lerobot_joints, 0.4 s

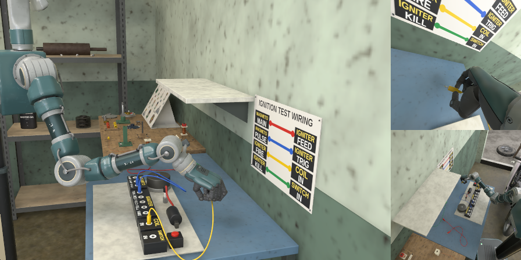R joints 6 29 45 86 18 -65 9, 436 -635 82, 18 -1 -98, 63 -76 13, 0, tips 18 35 105, 19 56 107, 7 45 63, -10 42 56, -22 42 51. Torso joints 755. Base. Camera -232 -1448 584, 57 78 -25, 81 -59 2
{"j1.pos": 5.7, "j2.pos": 29.0, "j3.pos": 44.6, "j4.pos": 85.9, "j5.pos": 18.4, "j6.pos": -65.1, "j7.pos": 8.7, "grip.pos": 0, "thumb_x.pos": 17.7, "thumb_y.pos": 35.2, "thumb_z.pos": 105.3, "index_x.pos": 18.8, "index_y.pos": 56.4, "index_z.pos": 107.2, "middle_x.pos": 6.6, "middle_y.pos": 44.7, "middle_z.pos": 63.0, "ring_x.pos": -9.9, "ring_y.pos": 42.0, "ring_z.pos": 56.1, "little_x.pos": -21.8, "little_y.pos": 41.5, "little_z.pos": 51.2, "t1.pos": 755.3, "forward.pos": 0.0, "left.pos": 0.0, "turn_left.pos": 0.0}

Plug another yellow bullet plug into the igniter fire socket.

{"j1.pos": 2.2, "j2.pos": 27.2, "j3.pos": 36.8, "j4.pos": 101.9, "j5.pos": 2.3, "j6.pos": -73.4, "j7.pos": 12.5, "grip.pos": 0, "thumb_x.pos": 19.6, "thumb_y.pos": 50.2, "thumb_z.pos": 97.3, "index_x.pos": 21.6, "index_y.pos": 42.4, "index_z.pos": 99.1, "middle_x.pos": 6.6, "middle_y.pos": 44.3, "middle_z.pos": 63.2, "ring_x.pos": -10.7, "ring_y.pos": 43.2, "ring_z.pos": 55.5, "little_x.pos": -21.4, "little_y.pos": 41.4, "little_z.pos": 51.6, "t1.pos": 755.3, "forward.pos": 0.0, "left.pos": 0.0, "turn_left.pos": 0.0}
